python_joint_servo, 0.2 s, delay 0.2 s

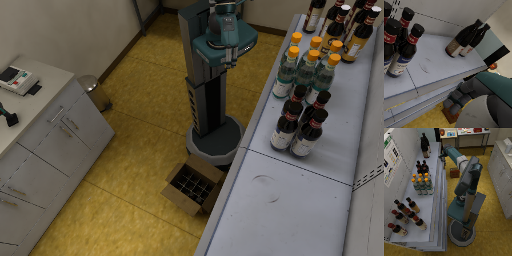R joints 33 -16 109 53 0, 405 -203 1530, -4 3 -100, 84 -54 -5, 54, tips 15 12 125, 21 81 125, 4 81 126. Torso joints 903. Base. Camera 900 -599 2104, -49 21 -85, 53 84 -10
arm.servo_j([0.570, -0.283, 1.898, 0.932, 0.002])
arm.gripper.move(0.054)
arm.move_thumb(0.015, 0.012, 0.125)
arm.move_index(0.021, 0.081, 0.125)
arm.move_middle(0.004, 0.081, 0.126)
torso.move(0.903)
base.move(0.000, 0.000, 0.000)

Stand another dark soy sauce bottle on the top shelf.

arm.servo_j([0.569, -0.283, 1.889, 0.940, 0.002])
arm.move_thumb(0.015, 0.013, 0.125)
torso.move(0.867)
